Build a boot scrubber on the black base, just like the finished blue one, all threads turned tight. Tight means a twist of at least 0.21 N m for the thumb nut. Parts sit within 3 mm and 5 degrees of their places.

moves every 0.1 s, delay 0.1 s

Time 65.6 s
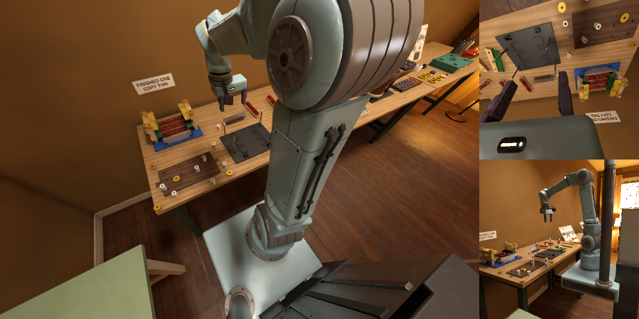C554 R485586365500600500412500453072e519516294

hold
B500500497
B500500490
B500500479
B500500468
B500500459
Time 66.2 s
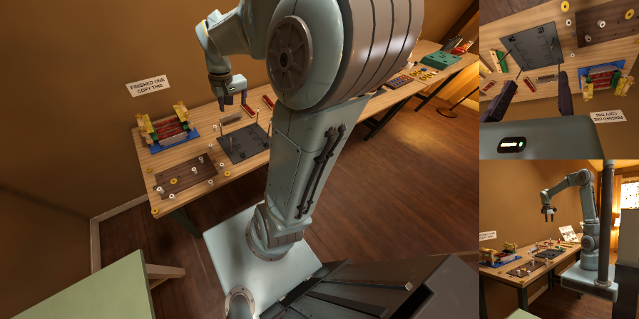C554 R485586365500600500412500453072e519516294

B500500450
B500500442
B500500436
B500500430
B500500426
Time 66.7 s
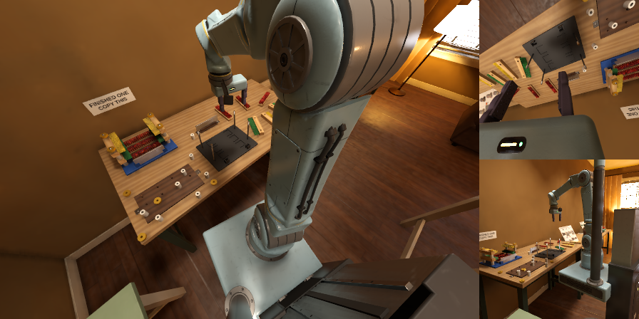C554 R485586365500600500412500453072e518516294

B500500423
B500500422
B500500422
B500500423
B500500426
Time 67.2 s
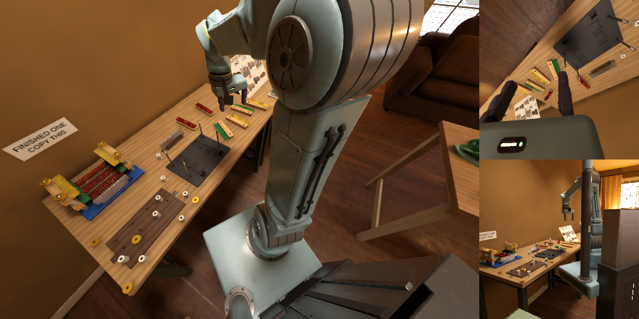C554 R485586365500600500412500453072e519516294

B500500432
B500500437
B500500443
B500500450
B500500460
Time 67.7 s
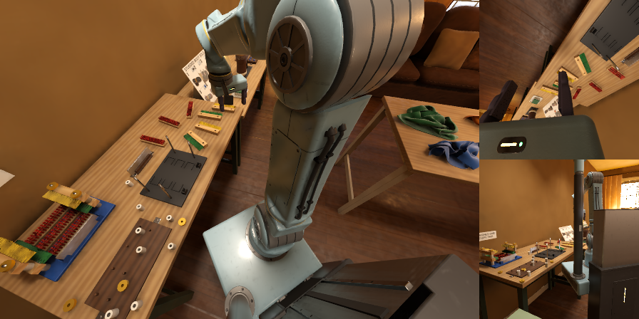C554 R485586365500600500412500453072e518516294

B500500469
B500500479
B500500489
hold
hold
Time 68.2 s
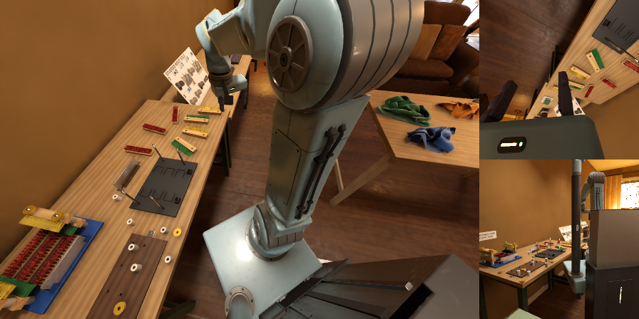C554 R485586365500600500412500453072e519516294

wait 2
R493503501499504500500
R484507503499509500500
R471513507498516499500
R459518509497522499476
R450523511496527499500
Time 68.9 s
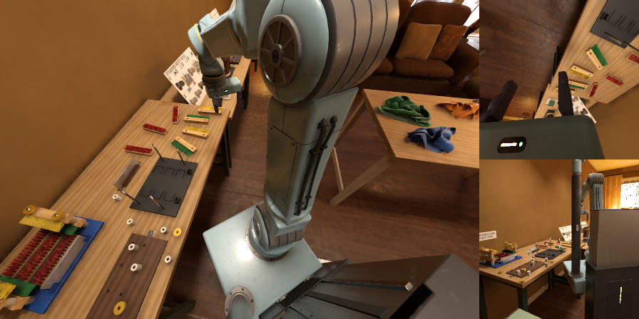C554 R478589367501600498406500466072e516517300

R447524511495529500500
R445524512495530501500
R445524512495531501500
R445524512496531501500
R446523512496530502500
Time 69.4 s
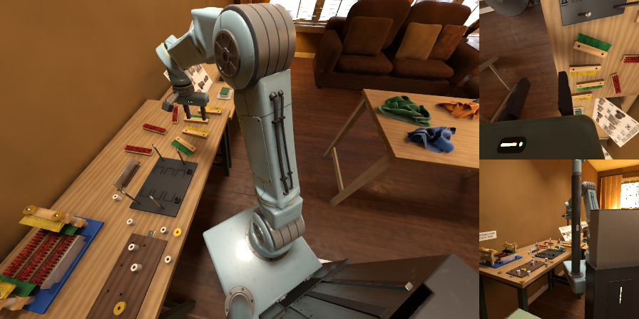C554 R448602373498599490402500521048e501526320

R446523512496530503500
R445524513496530503500
R445524513497530504500
R445524513497530504500
R445525514498530505500
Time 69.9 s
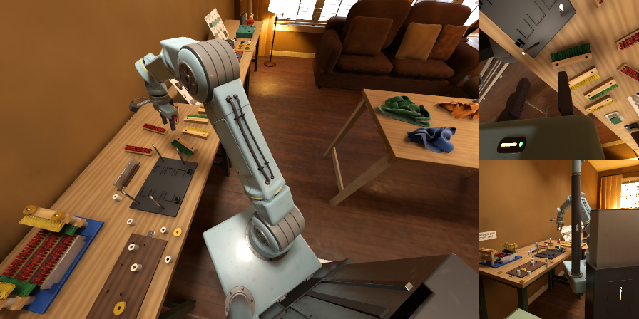C554 R418615380487598487429500570048e481541333

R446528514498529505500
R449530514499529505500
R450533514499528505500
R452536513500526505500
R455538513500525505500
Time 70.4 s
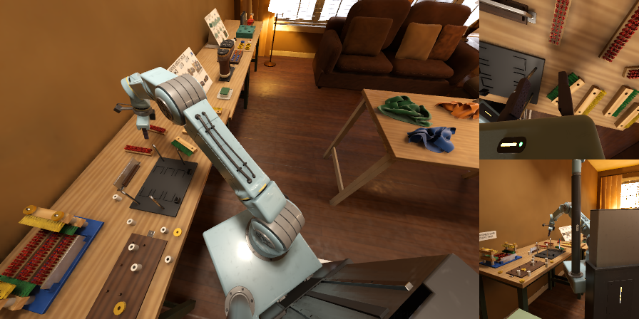C554 R389631387474596494477500597048e461561337

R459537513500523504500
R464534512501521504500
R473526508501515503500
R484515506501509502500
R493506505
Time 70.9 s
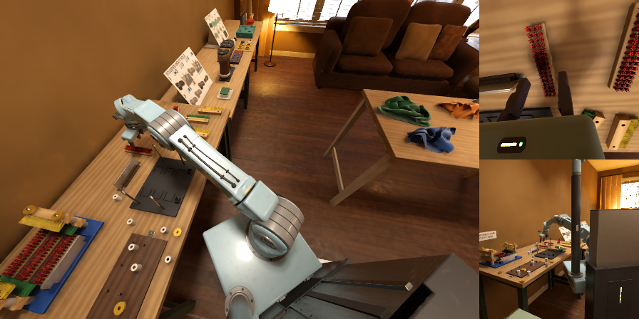C554 R368650392468594505516500599048e446586338

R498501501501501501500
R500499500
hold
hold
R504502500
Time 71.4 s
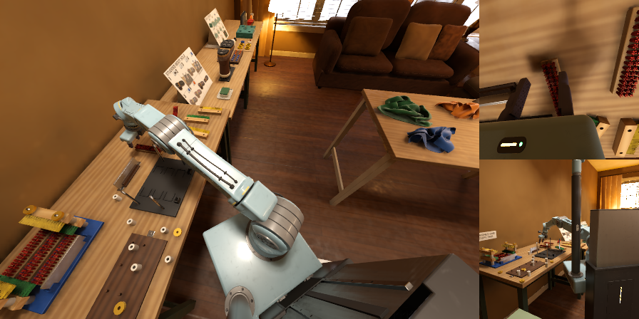C554 R366652393467594508520499598048e445589338

R508505500
R514508499500499500500
R518513498
R515518499
R508521499
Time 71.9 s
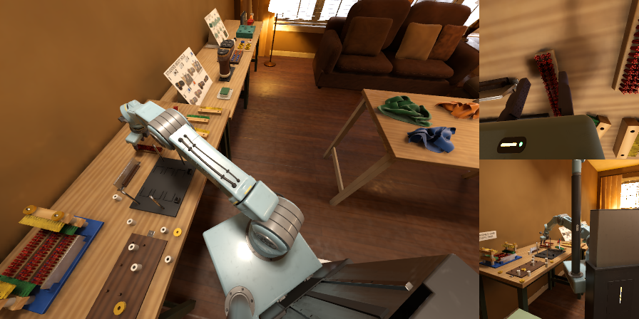C554 R372655393466594508519499598048e447583338

R503520499
R501515499
R500509497
R499504494e501499501
R499501495
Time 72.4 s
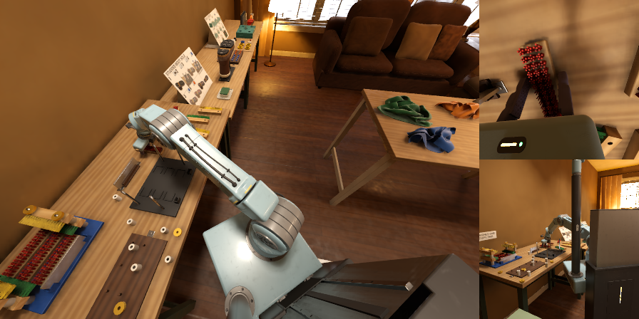C554 R374665392466594507519499598048e447584339

hold
hold
R500500499500499500460
R500500500500499500460
R500500500500500500460
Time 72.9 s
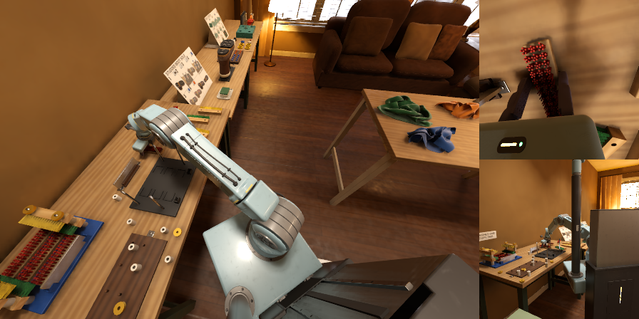C554 R374665390466594507519499598042e448583339

R500500500500500500464
hold
hold
hold
hold
R500493500
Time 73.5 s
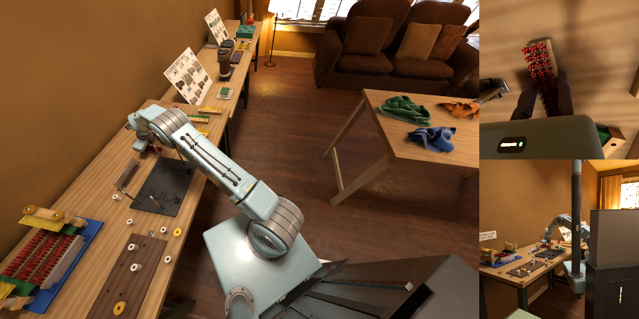C554 R374665390466594507519499598033e448583339

R500485499
R501472493500495500500
R504461486500490500500
R507454480500485500500
R508452474499481500500
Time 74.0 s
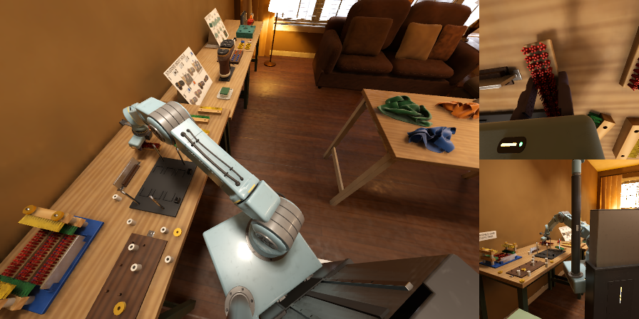C554 R374653387466594505511499599033e450575337

R509452470499478500500
R510454467500475499500
R512462462500471499500
R513473458500468499500
R514485457499467500500
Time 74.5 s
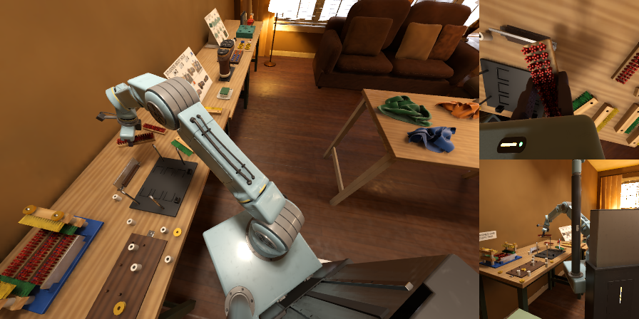C554 R380629370467594490467499594033e460556332

R514495455499467500500
R515506456500467499500
R515516456500467499500
R514529460500469499500e500502504
R513538465500472499500
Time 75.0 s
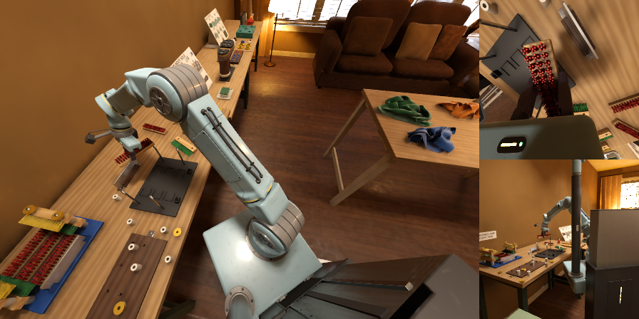C554 R387628346480594473418499557033e466549329

R510542471499477500500
R507540478499484500500
R505530486500489500500
R503518491500493500500
R502508496
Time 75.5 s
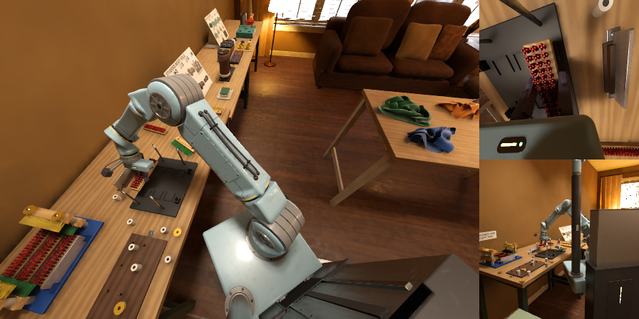C554 R392649332492594467402500522033e462555332

hold
hold
hold
R500501501501500499500
R501503502501500498500
R501506502501500496500
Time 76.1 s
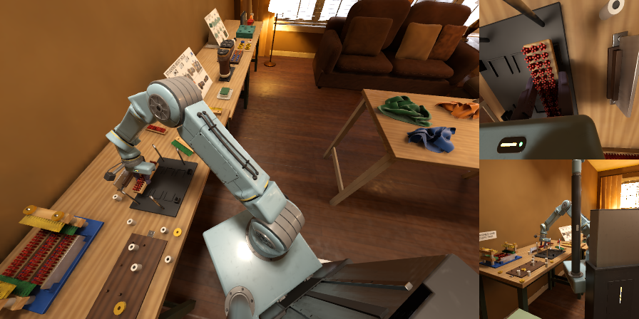C554 R393651331494594467402500520033e460556332

R502509504501500495500
R502511504502500494500
R502511504502500494500
R502510503501500495500
R502511502501501496500
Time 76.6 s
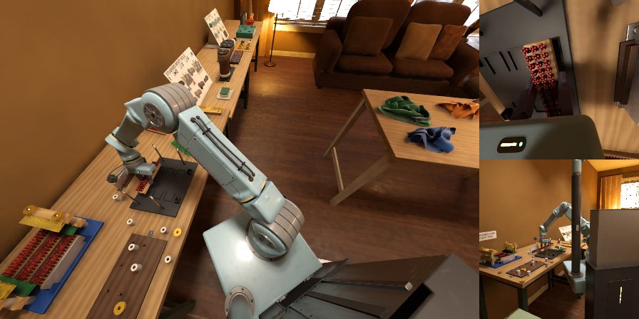C554 R394656333502595470402509520033e456560331

R500509501
R500506500500500500500
R500504500
R500503498
R499501497499500500500
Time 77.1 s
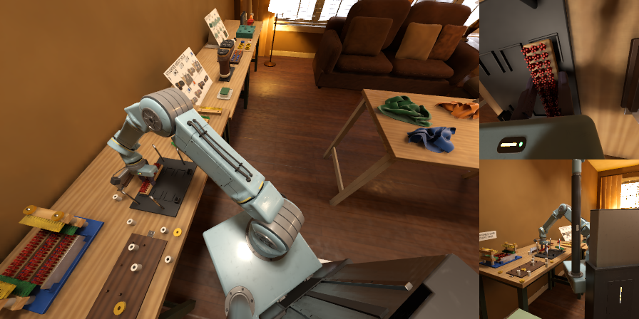C554 R394660334505595470403512520033e454563331

R500501498498500500500
R499502498497500500500
R499502499497500501500
R498502499
R497501500
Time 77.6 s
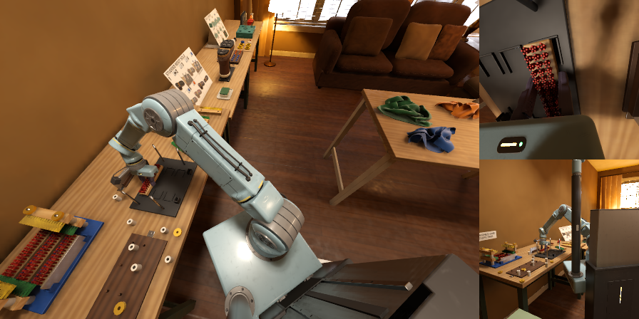C554 R394661333505594466403512520033e454564333

R497501500501500502500
R498501500501500504500
R499501500502500506500
R500502500502500507500
R501503500502501507500
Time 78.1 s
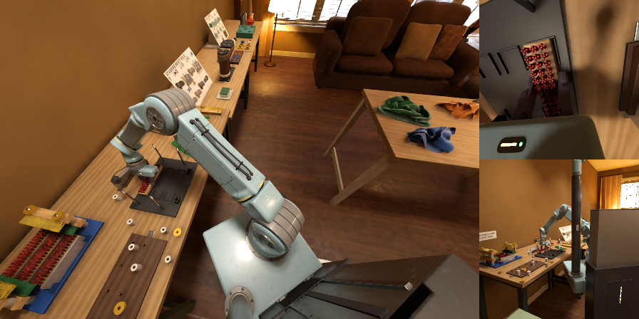C554 R393661333500594466402507519033e455564334

R501505500501500505500
hold
hold
R501500500
R501494499
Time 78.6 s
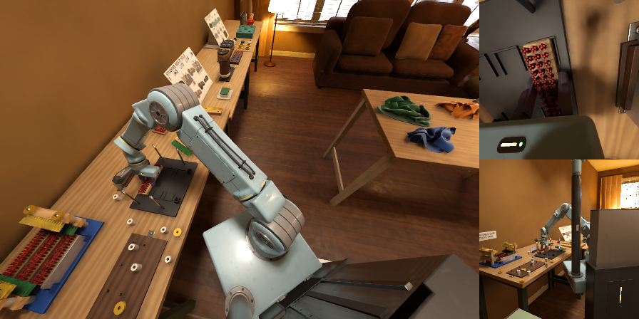C554 R393660334494594467402501520033e458561335

R500484497
R500478495
R499481494
R499488494
R499493496
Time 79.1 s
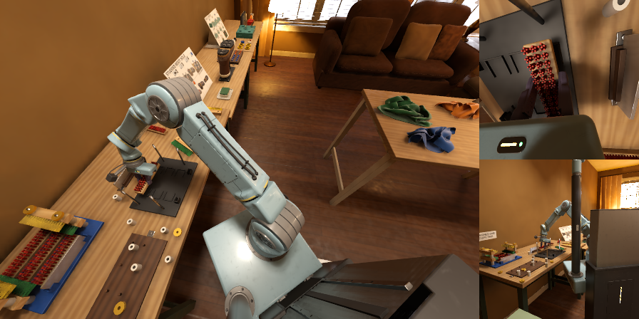C554 R393652331493594468402500520033e460556332

hold
hold
hold
R500503501501500498500
R501507503501500496500
R501511505501500494500
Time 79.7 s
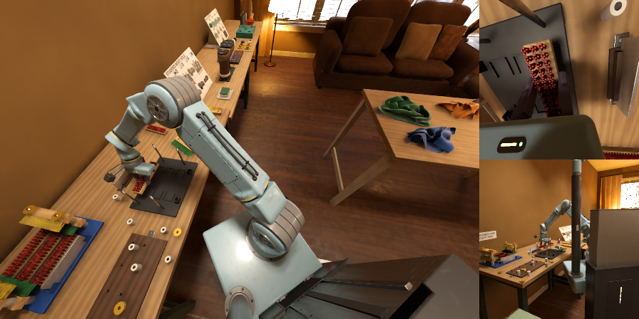C554 R393652331494595468402501520033e460556331

R502513507502500493500
R502514506502500494500
R501514505501500495500
R501511503
R500507501
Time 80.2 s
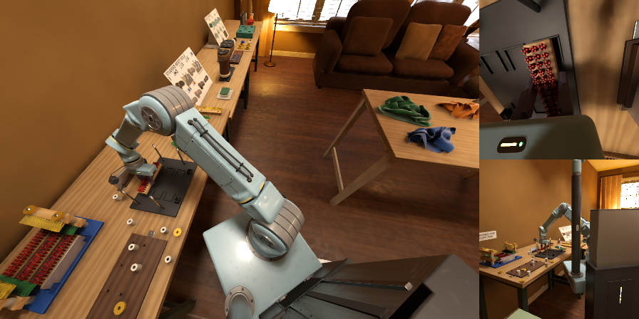C554 R394658333504595470402510520033e454562330

R501504499
R500503498
R499502497
R499502497499500501500
R499503498498500501500
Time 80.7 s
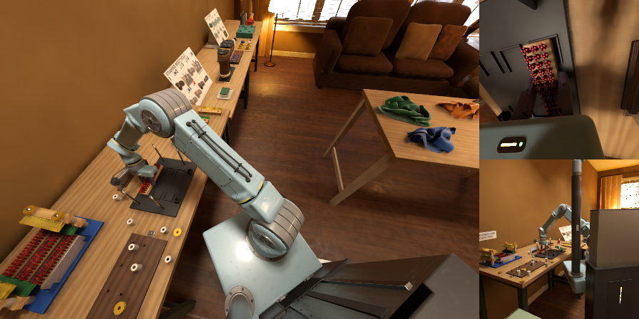C554 R394661333506595470403512520033e453563331

R499503499497500501500
R498503500
R497502500
R497502500501500502500
R497502500501500504500
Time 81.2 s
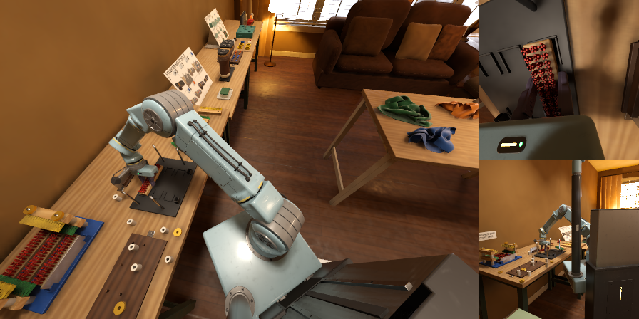C554 R393661334505594466403512519033e454565333

R499502500502500507500
R500503500502500508500e510494506
R501504500502501507500
R502504499501500504500
hold
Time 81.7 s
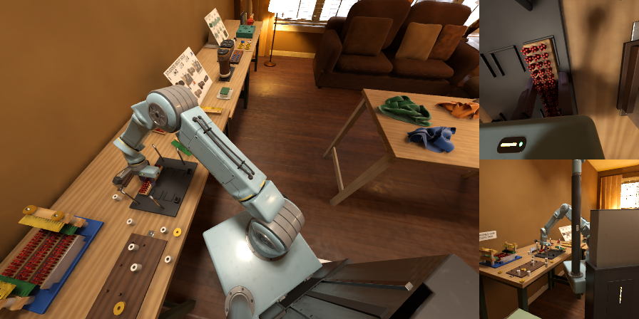C554 R393661334495595468402501520033e457562334

hold
R500500500500500500500
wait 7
R500500500500500500510
R500500500500500500509
hold
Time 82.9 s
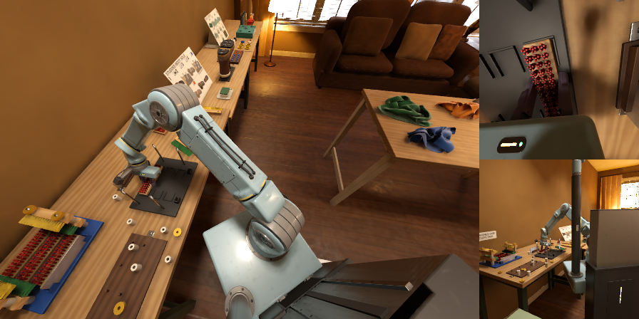C554 R393662334493595468402500519034e458562335

hold
hold
hold
R499495500
R498488501500501500500
R498475506500503500500
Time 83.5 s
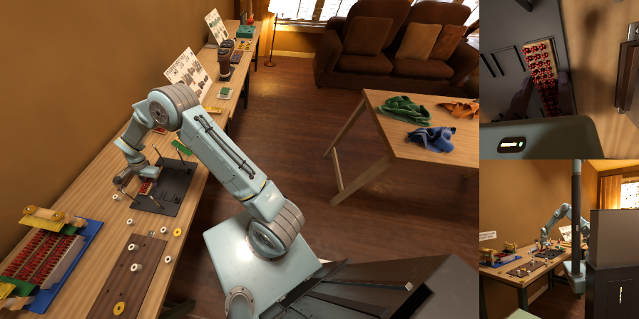C554 R393660334493595468402500519042e458561334

R499463512499507500506
R499460524497513501500
R497462536496519502500
R496467545495524502500
R496472548495526502500
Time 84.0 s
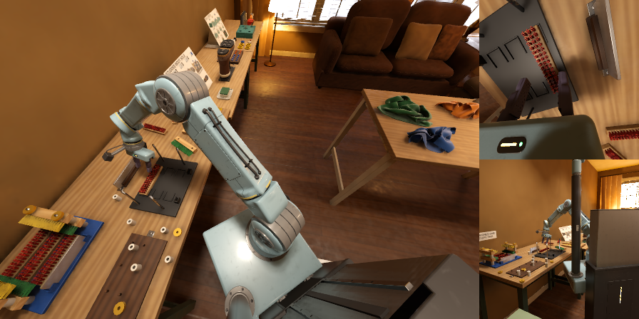C554 R391641346484593467410499543048e465554334

R496476551495527503500
R496480552495527504500
R496487552496527505500
R496495553497528505500
R496508554497528506500e505516519
